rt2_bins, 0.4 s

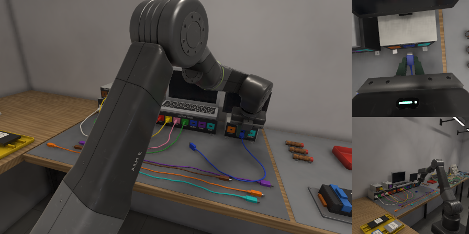R 730 -122 49, 42 12 -90, 28 -96 0, 19. Base. Camera 27 -227 392, 79 46 -40, 53 -85 6

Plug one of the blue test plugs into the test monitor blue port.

0 134 129 127 129 127 130 255 128 128 128
